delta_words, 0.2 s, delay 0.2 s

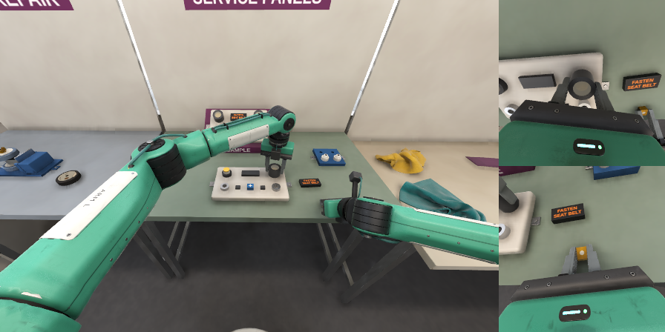R 269 498 395, -6 68 73, 100 0 8, 19. L 99 460 526, -1 100 -1, 96 0 -27, 47. Base. Head 0 40. Camera 515, 0 64 76, 100 0 0

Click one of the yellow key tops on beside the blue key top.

R right 0 tipaway 0 close 19 L right 1 up 1 away 1 cw 25 tipright 1 open 13 B500500500 E499500
